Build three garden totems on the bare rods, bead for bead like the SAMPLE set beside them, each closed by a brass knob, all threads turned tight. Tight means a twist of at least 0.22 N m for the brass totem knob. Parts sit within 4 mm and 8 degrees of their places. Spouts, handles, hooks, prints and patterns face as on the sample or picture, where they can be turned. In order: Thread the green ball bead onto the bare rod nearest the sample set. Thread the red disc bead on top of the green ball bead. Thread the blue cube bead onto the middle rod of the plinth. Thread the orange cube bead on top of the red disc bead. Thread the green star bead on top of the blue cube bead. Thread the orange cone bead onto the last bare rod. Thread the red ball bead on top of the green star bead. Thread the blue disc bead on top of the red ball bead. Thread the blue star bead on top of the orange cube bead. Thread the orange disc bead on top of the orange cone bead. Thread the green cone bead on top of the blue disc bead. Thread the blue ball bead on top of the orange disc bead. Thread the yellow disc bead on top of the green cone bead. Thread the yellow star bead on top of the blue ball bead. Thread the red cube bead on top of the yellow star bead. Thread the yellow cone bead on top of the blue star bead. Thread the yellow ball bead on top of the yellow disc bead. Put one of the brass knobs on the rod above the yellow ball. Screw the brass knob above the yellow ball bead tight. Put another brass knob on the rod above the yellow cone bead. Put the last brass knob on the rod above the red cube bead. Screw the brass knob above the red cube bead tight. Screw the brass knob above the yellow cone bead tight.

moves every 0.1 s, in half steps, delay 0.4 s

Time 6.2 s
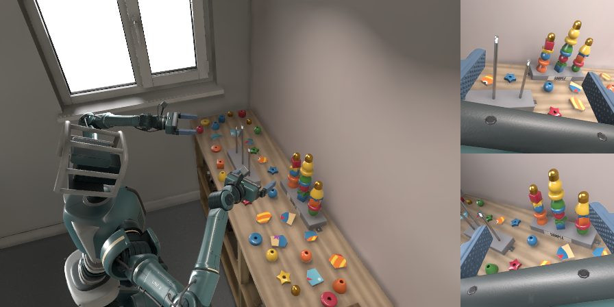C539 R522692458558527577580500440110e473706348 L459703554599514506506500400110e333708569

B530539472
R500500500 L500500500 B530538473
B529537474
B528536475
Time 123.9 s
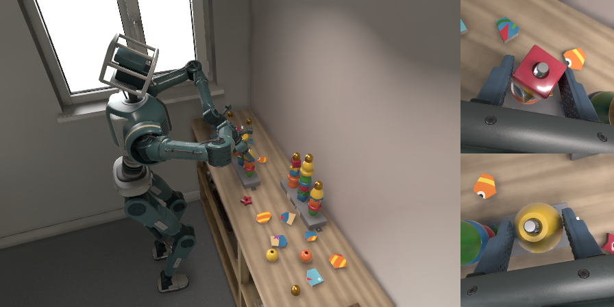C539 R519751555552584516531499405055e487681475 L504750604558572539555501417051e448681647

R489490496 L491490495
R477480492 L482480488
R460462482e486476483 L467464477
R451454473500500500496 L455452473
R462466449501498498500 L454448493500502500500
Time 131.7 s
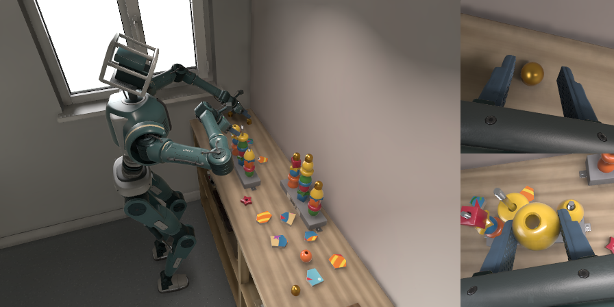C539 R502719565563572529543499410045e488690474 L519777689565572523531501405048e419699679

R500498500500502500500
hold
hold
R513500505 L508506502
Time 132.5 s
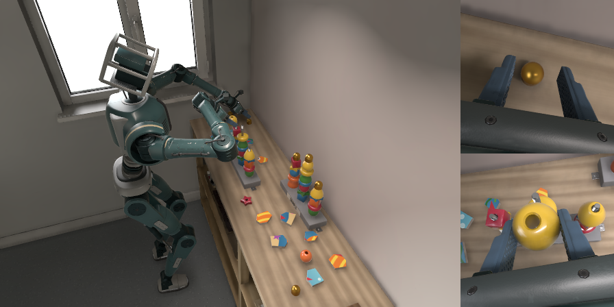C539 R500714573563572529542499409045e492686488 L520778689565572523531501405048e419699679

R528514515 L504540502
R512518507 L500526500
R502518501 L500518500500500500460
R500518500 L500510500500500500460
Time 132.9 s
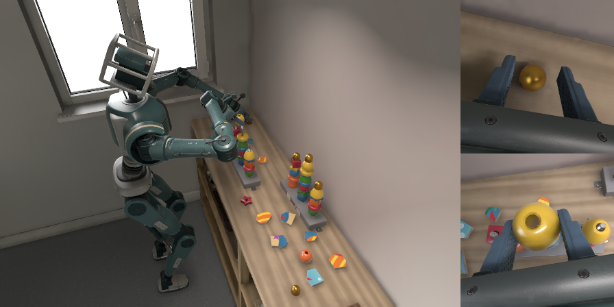C539 R508715577563572528542499409045e493687490 L522784689565573522531501405048e423703676

R500520500 L500506500500500500460
R500526500 L500502500500498500467
R498532499
R498540499 L500502500500500500500
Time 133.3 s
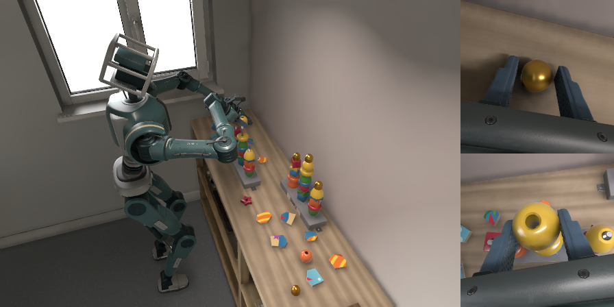C539 R512718579563572529543499410045e493689491 L523790690565573523531501405042e425708674

R500546500
R500542500e500516496 L500496500
R500534500 L500490500
R500520500 L500474500
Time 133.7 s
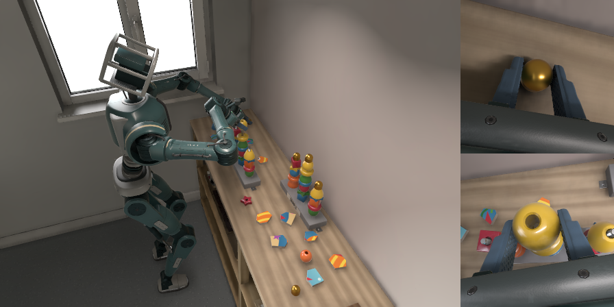C539 R512725579563572529542499409045e493692490 L523791690565573523532501405032e425708673

R500514500500500500515 L499458497e494470511
L499448490e489460512
R498502499 L496442477
L493444462500502500500
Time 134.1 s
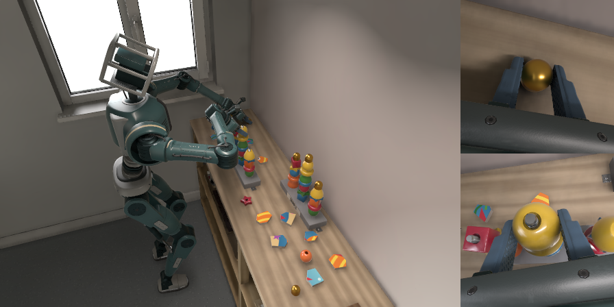C539 R512733579563572529542499409045e493696490 L523790690565573523532501405032e425708674

L491448450
R491492495 L489456441500502500500
R481480489 L490460440500502500500
R465464481 L489462437
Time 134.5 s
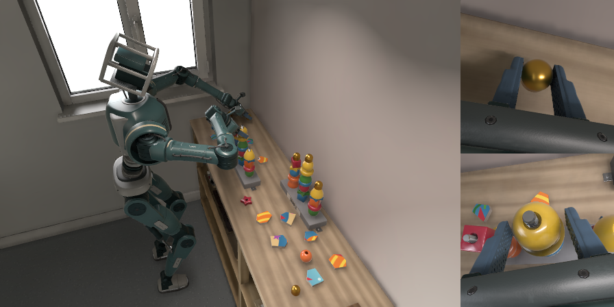C539 R512734579563572529543499410060e493697490 L522779686565572523532501405032e423701676

R455456470e500488496 L489462437500502500500e497478501
R464466448500504500500e492480464 L489464437e497478501
R484484425500508500488e485484437 L489466437500502500500e504480497
R507506408500512500500e476500416 L489464437500502500500
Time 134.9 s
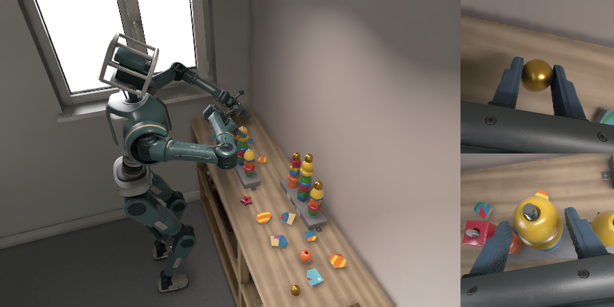C539 R509732578563572529542499409060e493696489 L520770674565572522530502405032e419697679

R523520401500516500500e467512407 L487464436500504500500
R533528399500518500500e459514404 L489464437
R535532398500518500500e449516406 L489466437
R535534398499518502500e443514412 L490464435500502500500
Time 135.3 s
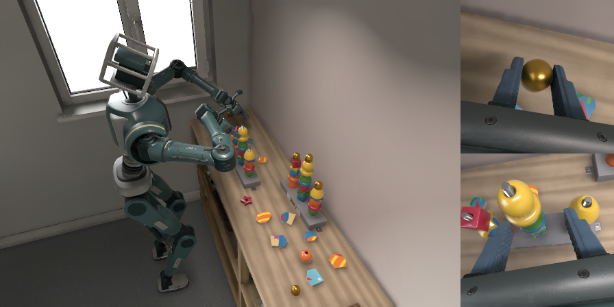C539 R503726566565572527539499408054e491693482 L518763661566572521529502404032e419693679

R535532398500518500500 L488464434
R534532400500518500500 L489464437500502500500
R533532399500516500500 L489464437
R535532398500518500500 L488464439500502500500
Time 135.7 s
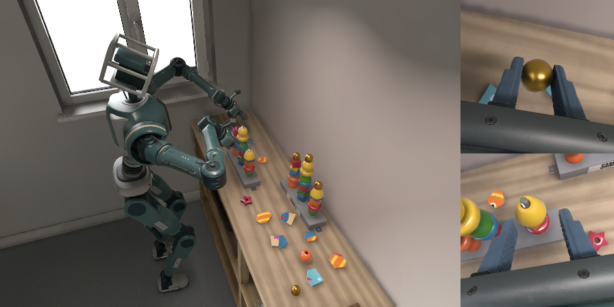C539 R509732545567572519527499404048e482696462 L515755648566572520528501404032e421689678

R535532398500518500500 L489464437
R534532400500518500500 L489464437500502500500e523476479
R534532400500518500500 L489464437e525474475
R535530398498518499500 L489464437500504500500e523474474
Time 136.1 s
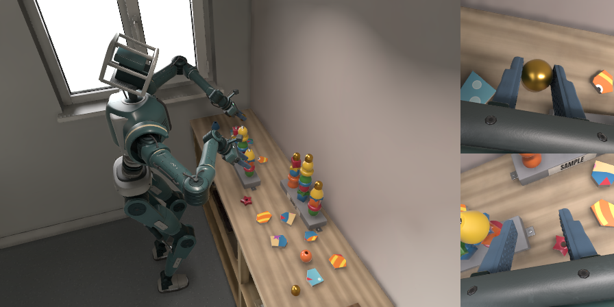C539 R515738526569572511517500401048e468698445 L513749637566572520527501404032e424686675

R534532397498516499500 L489466437e524478472
R534530400500518500500 L489464437e525478471
R534530400500518500500 L487464436500502500500e526478469
R534532400500518500500 L489464437e525476466
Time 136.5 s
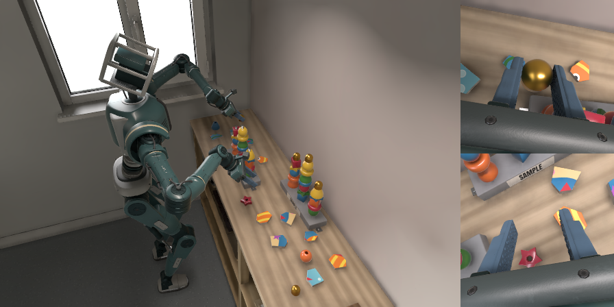C539 R523745502570572501502500400048e454697435 L510740622567572519525501403032e429681670

R534532397500518500500 L489464437500502500500e525476463
R533532399500518500500 L489464437e524476461
R534530400500518500500 L489464437500502500500e524478461
R534532400500516500500 L489466437e522476460
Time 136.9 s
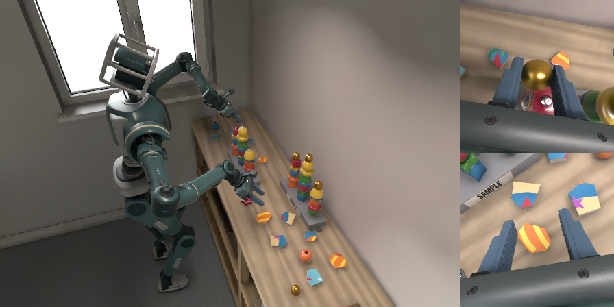C539 R529751484569572494491500400048e444696431 L508734610567572517524501403032e434676664

R535532398500516500500 L489464437498502499500e521474454
R534532397500518500500 L489464437498504499500
R533530399500518500500 L489466441
R533530402498518499500 L490472451500502500500
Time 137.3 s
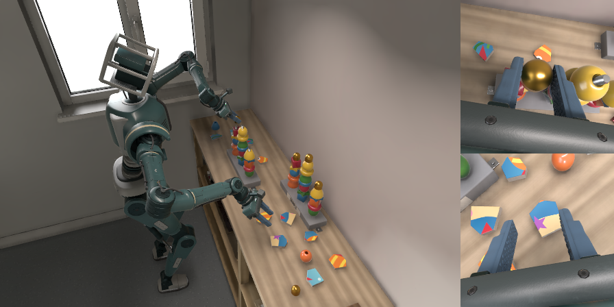C539 R537759460568572484477500403048e440695429 L505726595567572516522501403032e440672656

R533532402498518499500 L493478462
R534532400500518500500 L497484473
R534530400500518500500 L498490483
R531528405500516500500 L498494492
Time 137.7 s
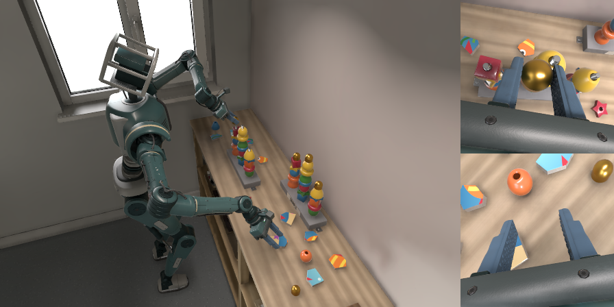C539 R543765441565572477467500406048e442696430 L503719584568572515521500402032e443667647

R527526417500514500500
R520520438500512500500
R512512461498508499500
R508504482
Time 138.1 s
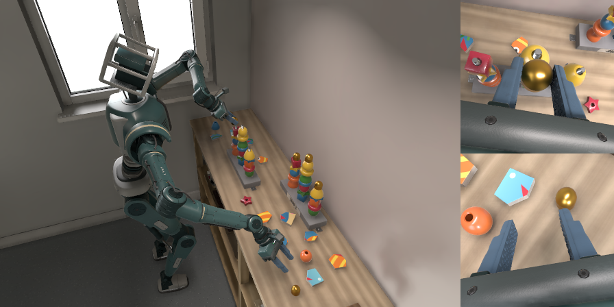C539 R550772418561572468453500411048e448699433 L502716578568572515520501402032e445665641

hold
hold
hold
L510498503
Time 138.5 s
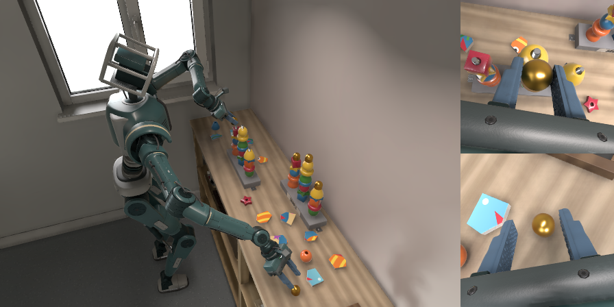C539 R554775406559572464448500415048e455702436 L502715578568572515520501402032e445665641

L522496505
L538496510
L547498510
L539504508
L522512505
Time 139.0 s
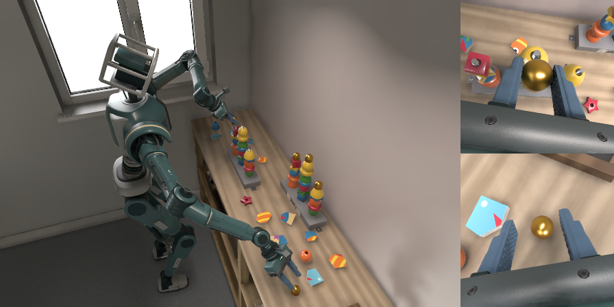C539 R554775406559572463447500415048e455703437 L503715578568572515520501402032e445665641

L508516502
L502514501
L500514500
L500514500
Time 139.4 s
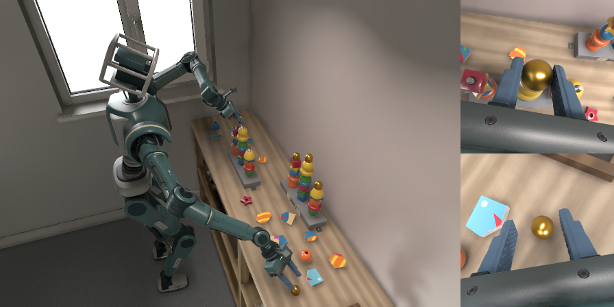C539 R554776406559572463447500415048e455703437 L511716580567572515520501402032e446667641

L500514500
L498512499
L500512500
R500502500 L502510501500500500515
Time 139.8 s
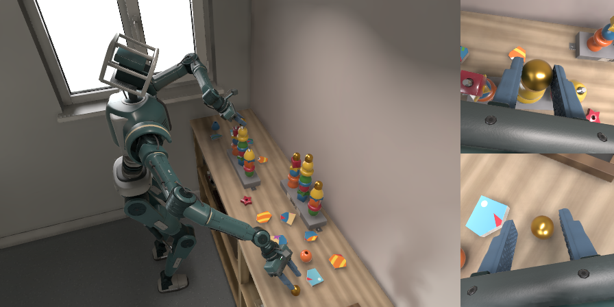C539 R554775406559572463447500415048e455703437 L512719580568572515520501402032e447669641

L500504500
hold
L500502500
hold
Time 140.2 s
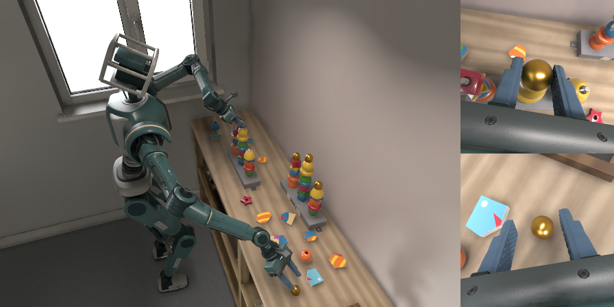C539 R554775406559572463447500415048e455703437 L512722580568572515520501402032e448670641

hold
hold
L500500500500500504500
L500500500500500509500
L498500499496500516500
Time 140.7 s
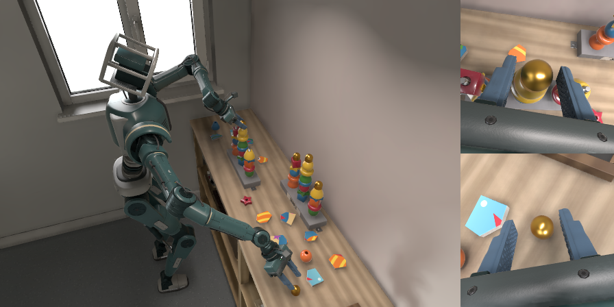C539 R554776406559572463447500415048e455703437 L512722580568572515520501402047e448671641

L496500498494500524500
L498500499494500528500e501496494
L498504499493500533500
L498504499493500533500
L496504500492500535500
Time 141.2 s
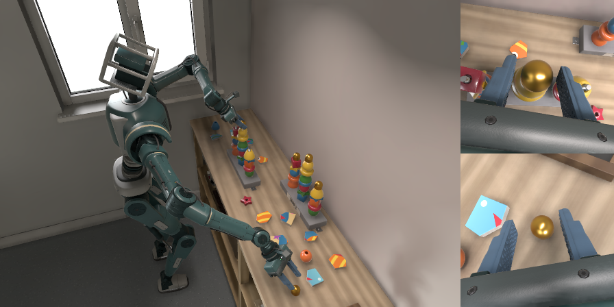C539 R554776406559572463447500415048e455703437 L512723580563576514520501402047e448671641

L496504500493500533500
L496502498493502533500
L496502498493500533500
L496502498491500534500
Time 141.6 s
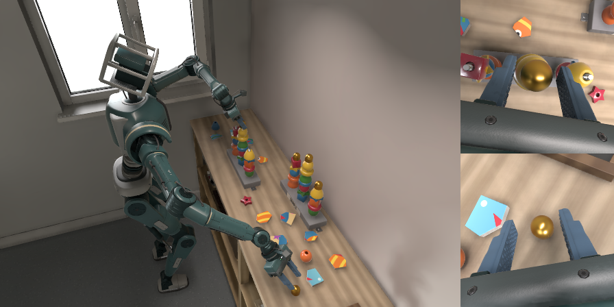C539 R554776406559572463447500415048e455703437 L511723580544589510520501402047e449671639

L496502498493500530500
L498502499494500527500
L497502501497500519500
L499500502498492512500
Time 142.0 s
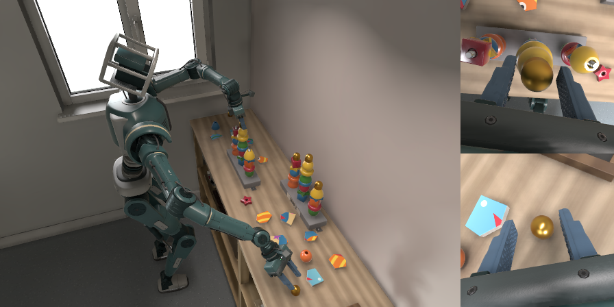C539 R554776406559572463447500415048e455703437 L511724580524597506519501402047e451674634

L500500500499456506500
L500500500499418502500
L500500500500396500500
L500500500500392500500
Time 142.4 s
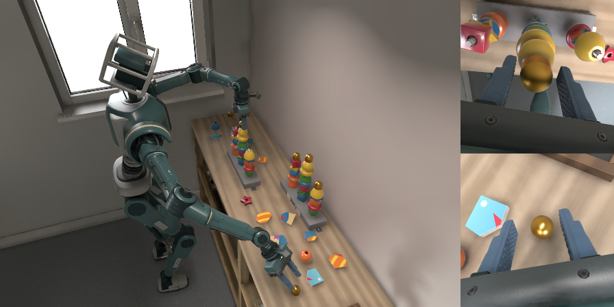C539 R554776406559572463447500415048e455703437 L510724579502600501520501402047e453677629

L500500500500392500500
L500500500500392500500
L500500500500390500500
L500500500500390500500
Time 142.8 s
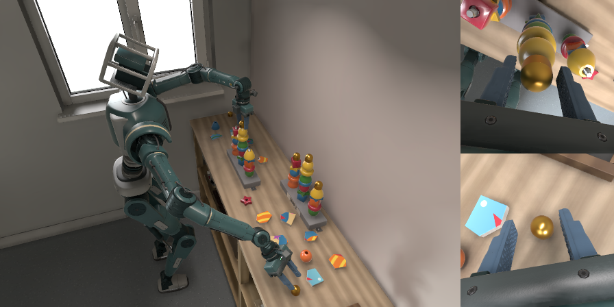C539 R554776406559572463447500415048e455703437 L510724579499600500563501423047e453676628

L500500500500392500500
L500500500500400500500
L502500501500434500500
L500500500
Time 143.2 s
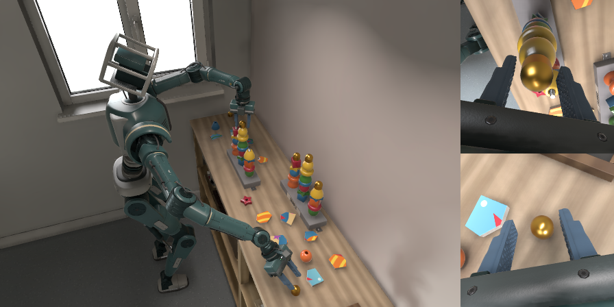C539 R554776406559572463447500415048e455703437 L510724579499600500598501480047e453674628

L500500500500496500500
L500500500500500500460
L500500500500500500460
L500500500500500500460
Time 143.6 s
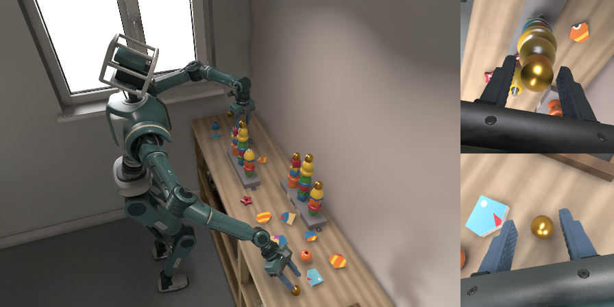C539 R554776406559572463447500415048e455703437 L510724579499600500585500553047e453673627

L500500500500500500462
hold
hold
hold
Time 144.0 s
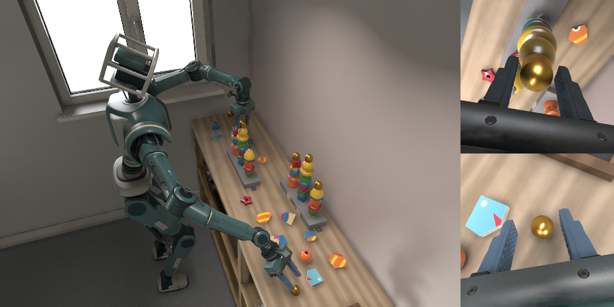C539 R554776406559572463447500415048e455703437 L510724579499600500584500555038e453673627

hold
L500500500500546500504
L500502500500594500500
L502502501500616500500
L502502501500616500500
L502502501500616500500
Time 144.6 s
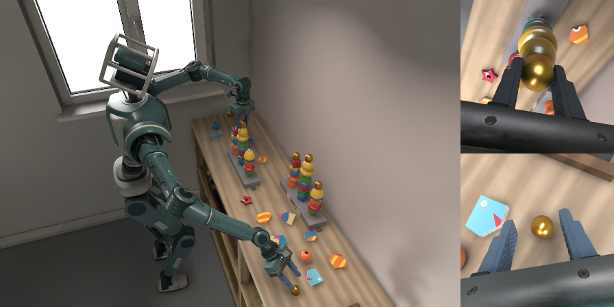C539 R554776406559572463447500415048e455703437 L510724579499600500584500555032e453673627

L502502501500616500500
L502502501500616500500
L502502501500616500500
L502502501500616500500
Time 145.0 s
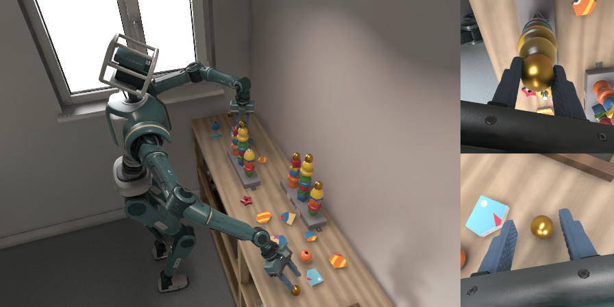C539 R554776406559572463447500415048e455703437 L509724579499600500599501484032e453675628

L502502501500616500500
L502500501500618500500
L503500499500618500500
R500500500 L503500499500616500500
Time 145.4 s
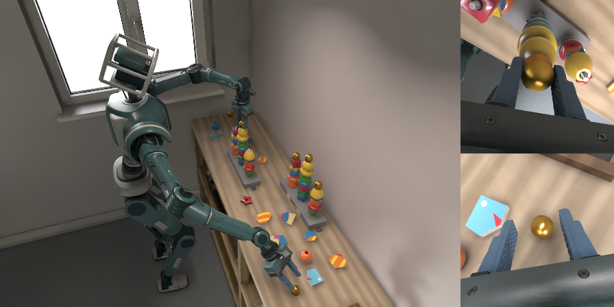C539 R554776406559572463447500415048e455703437 L509724579499600501555501416032e454677628

L503500499500616500500
L503500499500616500500
L503500499500616500500
L503500499500618500500
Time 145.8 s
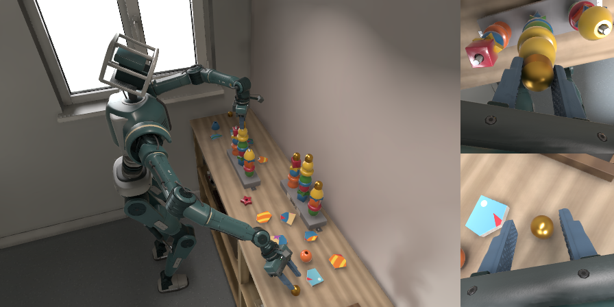C539 R554776406559572463447500415048e455703437 L509724580499600501485501401032e454678628

L503500499500618500500
L501500498500616500500
L501500498500616500500
L501500498500616500500
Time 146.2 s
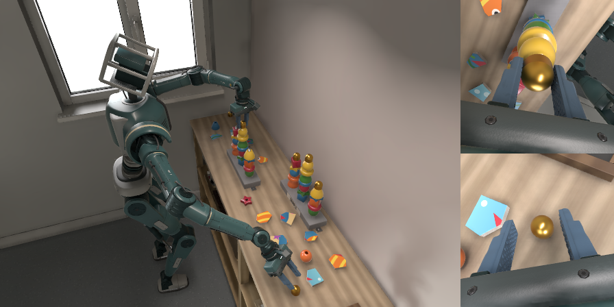C539 R554775406559572463447500415048e455703437 L509725580499600501412500453032e454680628

L501500498500618500500
L501500498500618500500
L501500498500616500500
L501500498500616500500
